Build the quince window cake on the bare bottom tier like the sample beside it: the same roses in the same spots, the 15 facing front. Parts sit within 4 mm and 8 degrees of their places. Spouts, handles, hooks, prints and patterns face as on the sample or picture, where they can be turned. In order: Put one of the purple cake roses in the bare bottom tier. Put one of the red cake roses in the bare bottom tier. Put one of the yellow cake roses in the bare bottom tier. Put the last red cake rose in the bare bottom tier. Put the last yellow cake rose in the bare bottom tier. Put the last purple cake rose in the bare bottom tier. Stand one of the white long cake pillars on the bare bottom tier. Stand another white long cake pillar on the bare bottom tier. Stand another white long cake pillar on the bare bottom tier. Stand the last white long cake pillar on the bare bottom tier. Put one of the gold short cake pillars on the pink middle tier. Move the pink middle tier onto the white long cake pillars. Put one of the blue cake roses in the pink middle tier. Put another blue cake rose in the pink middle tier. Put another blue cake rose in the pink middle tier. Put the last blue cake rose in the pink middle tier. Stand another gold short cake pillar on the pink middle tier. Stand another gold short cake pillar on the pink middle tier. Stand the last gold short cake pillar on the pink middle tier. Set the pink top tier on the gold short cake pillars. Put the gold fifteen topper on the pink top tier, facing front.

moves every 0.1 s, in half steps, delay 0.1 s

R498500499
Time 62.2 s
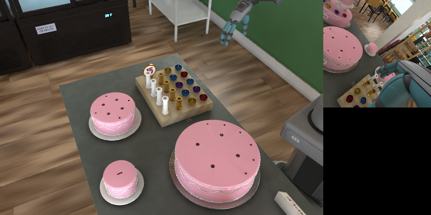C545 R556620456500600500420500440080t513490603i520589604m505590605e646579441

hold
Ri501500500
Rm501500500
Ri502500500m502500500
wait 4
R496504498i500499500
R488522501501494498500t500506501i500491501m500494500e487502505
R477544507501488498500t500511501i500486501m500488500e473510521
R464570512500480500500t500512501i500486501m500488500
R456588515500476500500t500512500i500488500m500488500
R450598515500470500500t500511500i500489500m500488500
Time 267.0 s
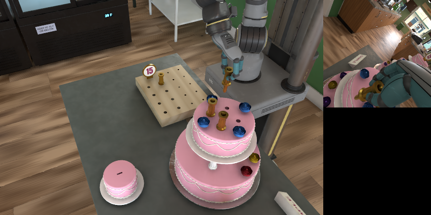C545 R542614395500600501549501413010t513526604i520550605m505550605e572569477

R521500393498480499500
R512520418500486500500
R506532446500490500500
R502526477
R499512493
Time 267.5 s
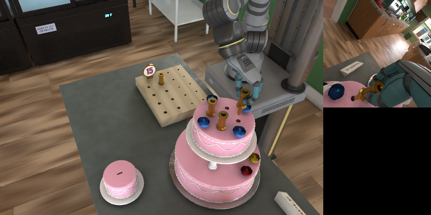C545 R546617375500600501559501420010t513526604i520550605m505550605e571571459

hold
R497500501498500499500
hold
hold
Rt501514496i499493497m500493497
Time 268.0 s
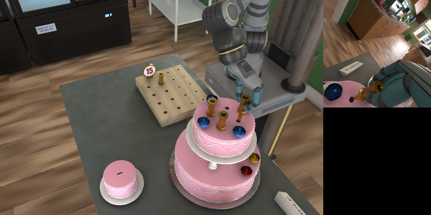C545 R546618375500600500560500420010t513526604i520550605m505550605e571571459

R498502505t502516495i498492497m500492497
R499506508m499492496
R499510508t502517494i498491497m499491496
R499510506
R498512504
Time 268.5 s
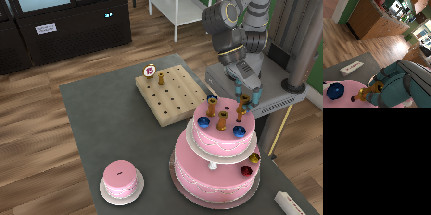C545 R546619376500600500560500420010t513527604i519549605m505549605e571571460

R499512502
R497512501
R497512501
R497514503
R497516501
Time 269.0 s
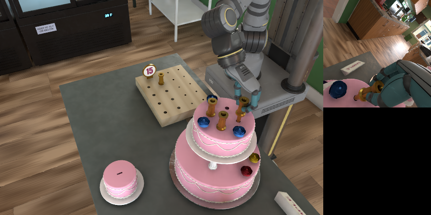C545 R546621376500600500560500420010t513527604i519549605m505549605e571571460

R497518501
R497520501
R497520503
R497520503
R497520501
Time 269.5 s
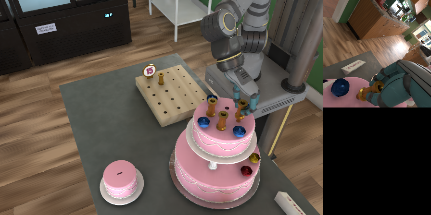C545 R546624376500600500560500420010t513527604i519549605m505549605e571571460

R497520501
R497518501
R497518501
R497520501
R497520501
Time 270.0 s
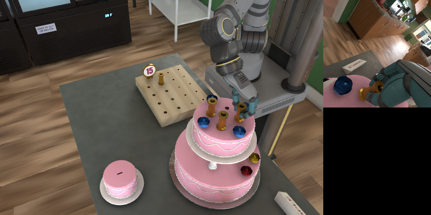C545 R546627376500600500560500420010t513527604i519549605m505549605e571571460

R497520501
R497520501
R497518501
R496498500
hold
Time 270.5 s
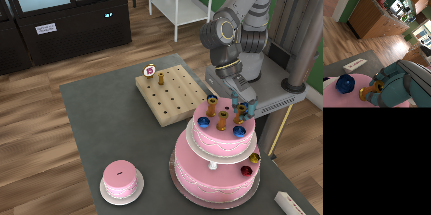C545 R546629376500600499560499420009t513527604i519549605m505549604e570571459

R496500498500500500500t500516495
R497500501
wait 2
Rt500509497i499495498m500496498
Rt500500499i500499500m500499500
Rt500499500i500501500m500501500
Rt500499500i500502500m500502500
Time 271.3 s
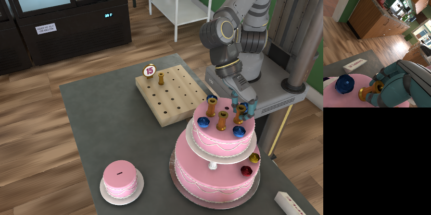C545 R545628376500600500560500420013t513525604i520551605m505550605e570571460

Rt500498500i500502500m500502500
Rt500498500i500503500m500503500
Rt500495500i500506500m500507500
Rt500497500
hold
Ri500502500
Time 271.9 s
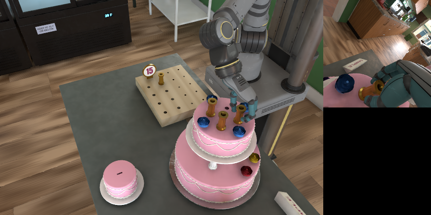C545 R545629376500600500560500420024t512521604i520558605m505558605e570571460

R499494502t500496500i500505500m500505500
R499484502502500501500
R499470502
R497458501
R494454508500502500500
R487454525500506500500
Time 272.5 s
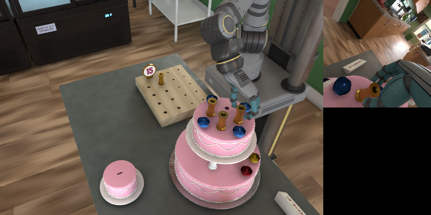C545 R545623376500600501560501420032t512517604i520562605m505563605e571571460

R473468551500510500500
R459492578500514500500
R448514597500518500500
R443530608500520500500
R442540610500524500500
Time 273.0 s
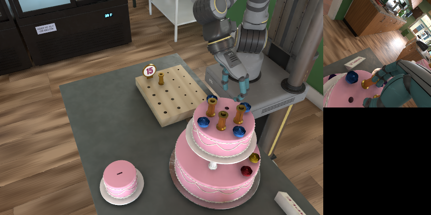C545 R538620391499600500551501414033t512517604i520562605m505563605e572569474

R442544610500524500500
R443548608500526500500
R446550607500528500500
R446552607503528499500
R445554605503528499500e510506537
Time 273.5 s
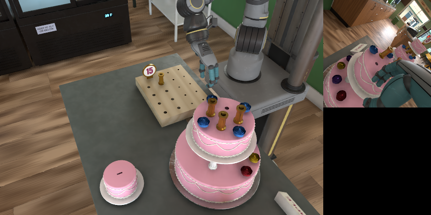C545 R525631416500600499532499405033t512517604i520562605m505563605e575569487

R445556605502528501500e508504527
R446556603500528500500e505504518
R445556605502530501500
R446558603502528501500
R446560603502528501500
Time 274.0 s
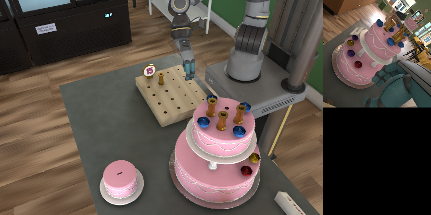C545 R513644440500600500510500400033t512517604i520562605m505563605e576570490

R446560603502528501500
R446562601500526500500
R446562601502526501500
R445562598502524501500
R446564596502522501500
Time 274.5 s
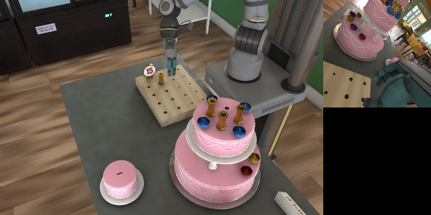C545 R502658464500600500489500401033t512517604i520562605m505563605e563570472

R453562586502518501500
R466556568502514501500
R479540543
R490522522500504500500
hold
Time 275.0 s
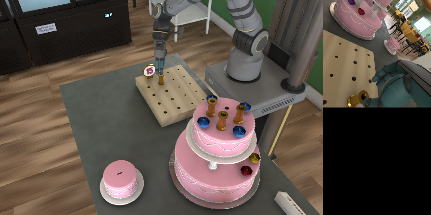C545 R493670479500600500478500403033t512517604i520562605m505563605e544579464

hold
hold
R501520498
R502542496t500502500i500498500m500498500
R502554496t500504500i500496500m500496500e465524489
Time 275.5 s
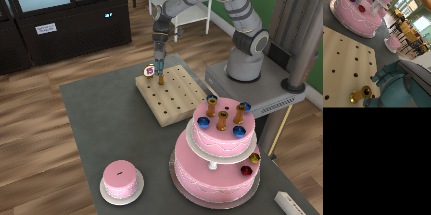C545 R493674480500600500477500403032t512517604i520562605m505562605e542580464

R501550498i500496500m500496500e467524490
R500532500t500504500i500496500m500496500e479516493
Rt500503500i500496500m500496500
Rt500503500i500496500m500496500
Rt500503500i500496500m500496500
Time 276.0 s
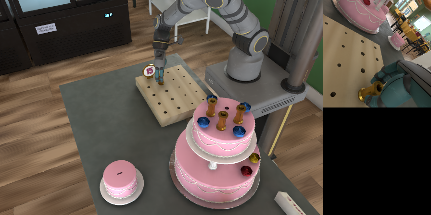C545 R493680479500600500477500403020t513522604i520556605m505556605e538583463

Rt500503500i500496500m500496500
Rt500503500i500496500m500496500
Rt500503500i500495500m500495500
Rt500503500i500495500m500495500
Rt500499500i500501500m500495500
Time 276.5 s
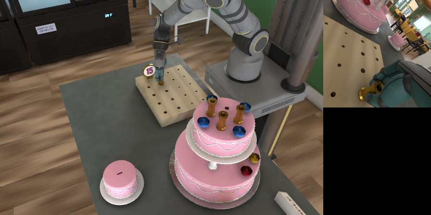C545 R493680479500600500477500403012t513525605i520550606m505550605e538583463

R500498500t501505499i500498499m500499499
R500486500t501511497i499496498m500498498
R500470500t501513496i499494498m500497497
R500448500t501509497i499496498m500497498
R501432498t501509498i499495499m500496499
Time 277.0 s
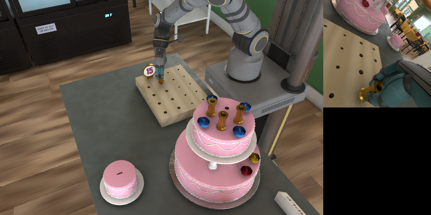C545 R494676479500600500477500403011t513527604i520550605m505550605e541581463

R511416490e570458514
R523410477e593450526
R533420469500500500500t501510497i499494498m500495498e607450545
R538436464t501512496i499493497m500494497e614458588
R537448462t501513496e615474636
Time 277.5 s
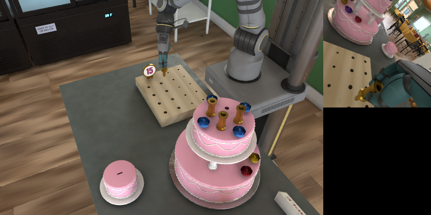C545 R499657474499600501477501403010t513527604i520550605m505550605e563570472

R541446452499498497500e614498658
R548432440
R557422427499500502500
R563422418
R563428412
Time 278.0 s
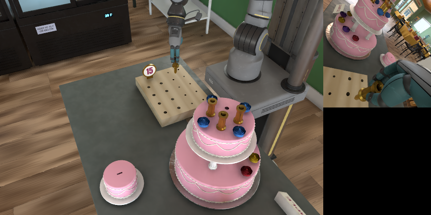C545 R510643460499600500477500403010t512527604i520549605m506550605e587573499

R561434407
R558438403
R558442399499500497500
R555446395
R555450391
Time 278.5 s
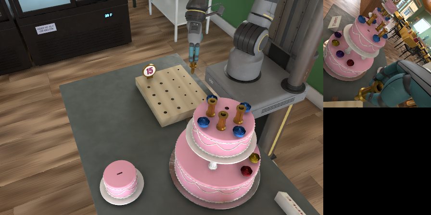C545 R524628438499600501477501403010t512527604i520549605m506550605e596576501

R549452388
R547456385
R543462383
R540468380
R534474379
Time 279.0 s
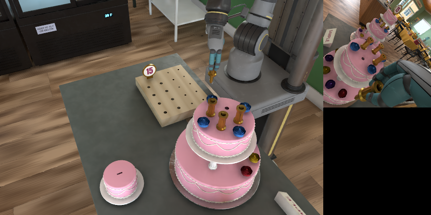C545 R535619412499600501477501403010t512527604i520549605m506550605e591572494

R530482378t503513496m499494497
R523492390
R516504411
R506510442
R500508470
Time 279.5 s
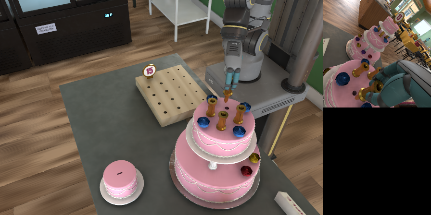C545 R540617389499600501477501403010t513527604i520550605m505549605e583569482

hold
hold
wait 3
R497498503
R494498504
hold
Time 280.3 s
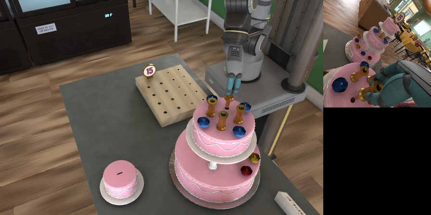C545 R540618388500600500477500403010t513527604i520550605m505549605e582569481

Rt501513496m500495498
hold
hold
R500502500t501517494i498492497m500493497
R503504503t502518493i498491497
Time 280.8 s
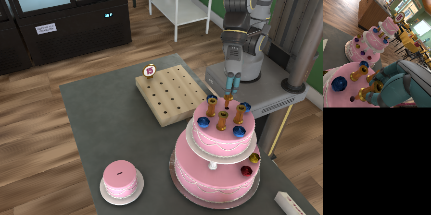C545 R539618388500600500477500403010t513527604i520550605m505550605e582569481

R505508504m500492496
R503510503i498490497
R501512503
R499514502
R497512501
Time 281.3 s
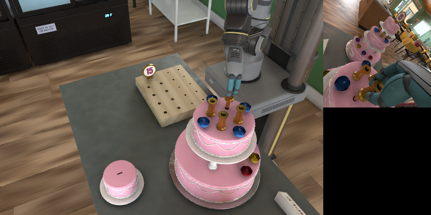C545 R540620388500600500477500403009t513528604i520550606m506550605e583569482

R497512501
R497514501
R497516501
R497518503501500498500
R497520503
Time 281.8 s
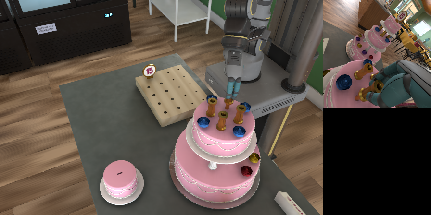C545 R540622388499600500477500403009t513527604i520550605m506550605e583569482

R497520503
R497520501
R497520501
R497522501
R498520504
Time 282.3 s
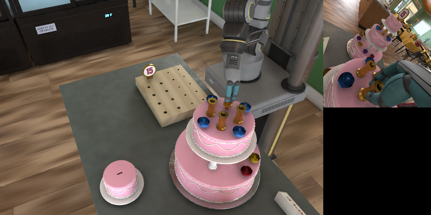C545 R540625388500600500477500403009t513527604i520550605m506550605e582569482

R498520504
R499520502
R497520501
R497520501
R497520501
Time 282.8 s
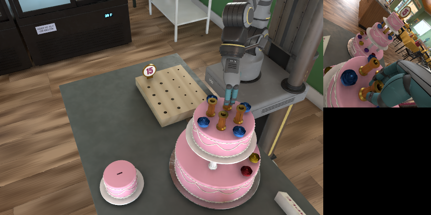C545 R540628388500600500477500403010t513527604i520550605m506550605e582569481

R499520502
R498498499
hold
hold
R497500501
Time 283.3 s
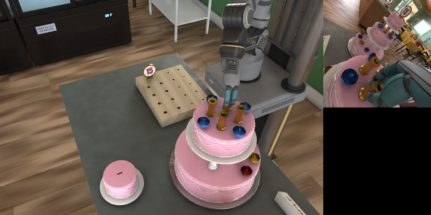C545 R540628388500600500477500403011t513526604i520550606m506550605e582569481

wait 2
Rt501510497i499495498m500495498
R499500502t500501500i500499500m500499500
Rt500499500i500501500m500501500
Rt500499500i500501500m500502500
Rt500498500i500502500m500502500
Rt500497500i500503500m500503500
Rt500494500i500508500m500506500
Rt500496500i500506499
hold
Ri500501500
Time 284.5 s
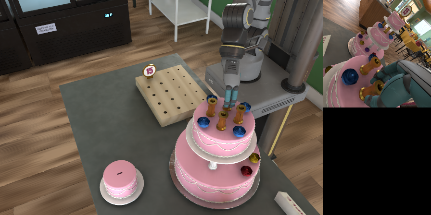C545 R540628389500600500477500403024t512521604i520558605m506557605e582569481

R497494501t500496500i500504500m500505500
R497486501
R497472501
R497460501
R488456497t500495500i500505500m500504500
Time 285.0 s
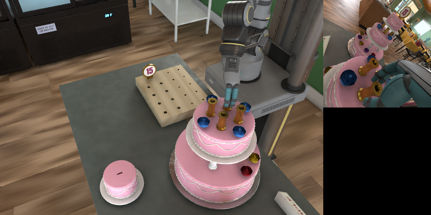C545 R540625389500600500477500403032t512517604i520562605m506562605e582569482

R469464491500504500500t500490500i500510500m500510500
R440480482500506500500t500485500i500515500m500514500
R412498472500510500500t500482500i500517500m500517500
R392516467500512500500t500485500m500514500
R385530464500514500500i500508500
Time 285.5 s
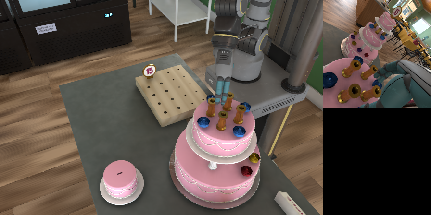C545 R529620385500600501473501404067t512500604i520580605m506579605e575569474

R385540464497514501500
R386548465497516501500
R390554467499518502500
R392558467499518502500
R395564466499518502500
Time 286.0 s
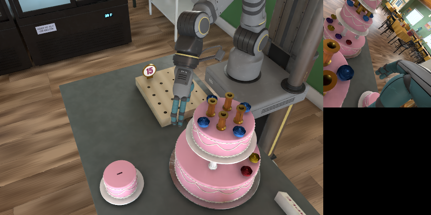C545 R503630377500600501461501408079t512493604i521585605m506585605e559574459

R396568467497518501500
R400574469499518502500
R404578470499518502500
R410582471499518502500
R412586472497518501500
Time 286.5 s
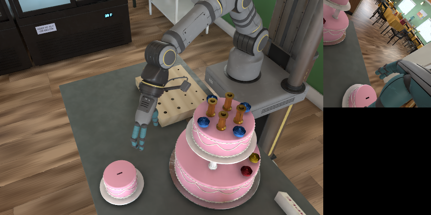C545 R480647370500600501449501414079t512493604i521585605m506585605e544587446

R419590475497516501500
R426594478500514500500
R440592482499512502500
R460580487499508502500
R479558493497506501500
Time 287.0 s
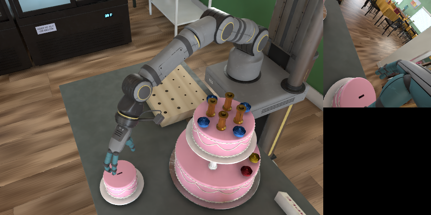C545 R463668364500600501440501420079t512493604i521585605m506585605e533605438

R492530499
hold
hold
hold
hold
hold
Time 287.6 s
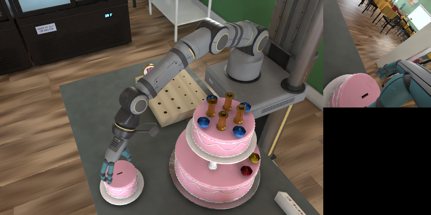C545 R462673364500600500438500421079t512493604i521585605m506585605e532608437

hold
R502498501
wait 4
Rt501498500i499504499m499501500
Rt501490496i499512494m499508497
Rt499483491i498519489m499516492
Rt500479487i498516489m498521489
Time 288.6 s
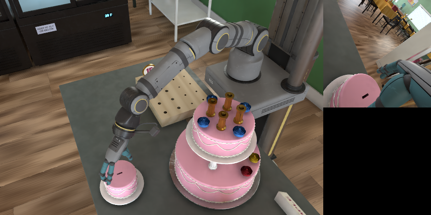C545 R462673364500600500438500421080t513485601i519595602m505593602e532608437

Rt498484488i499515488m498515491
Rt501491492i499509491m499511492
hold
hold
R498522504t500502501i500497502m500498502
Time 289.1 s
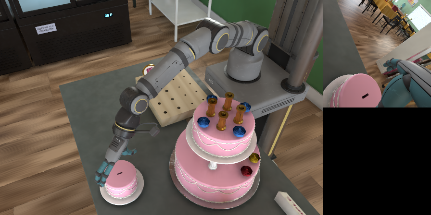C545 R462673364500600500438500421080t513469589i518610590m503610591e532608437

R497544503t500504504i500495504m500495504
R497558503t500504504m500495504
R497554501t500503503i500496503m500496503
R499536502t500502502
Rt500501500i500501500m500501500
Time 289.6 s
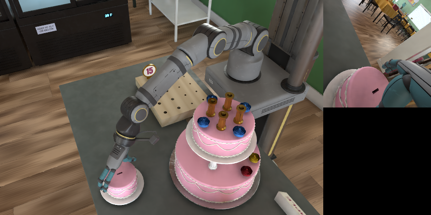C545 R461684364500600500438500421080t513473594i518604594m503605596e531612436

Rt500501500i500498501m500499500
Rt500504501i500496502m500497501
Rt500506503i500494503m500496502
Rt500505503
Rt500501501i500500501m500500501
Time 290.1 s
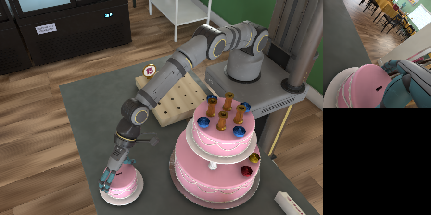C545 R461684364500600500438500421080t513478595i517600597m503602597e531612436

Ri500501500m500500501
R500500500t500500501i500499501m500499501
Rt500502502i500497501m500498501
Ri500498501
Rt500503501i500498501m500498501
Rt500504502i500497502m500497502
Rt500500501i500499502m500496503
Rt500502502i500502499m500496503
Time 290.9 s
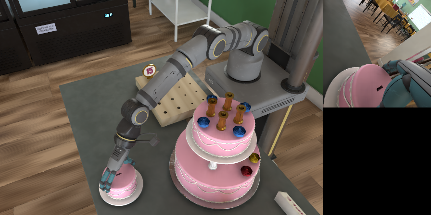C545 R461684364500600500438500421080t513481599i517597599m503598600e531612436

Rt500499500i500504498m500496503
Rt500498498m500495503
Rm500495503
Rt500502500i500498501m500499500
Rt500506503i500495502m500499499
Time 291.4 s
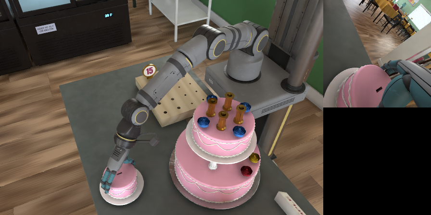C545 R461684364500600500438500421080t513480597i517601597m504593604e531612436

Rt500510504i500493503m500498499
Rm500497500
Ri500496502m500495501
hold
Rm500494502
R499498502t499504502i500496502m500493502
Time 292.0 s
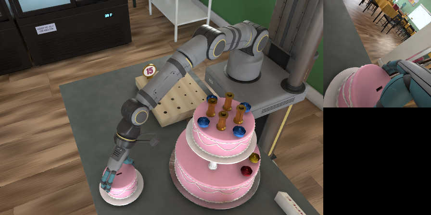C545 R461684364500600500438500421080t514486600i517596600m503594603e531612436

R499492502
R499484502
R499472502
R501462503
R507448505500494500500
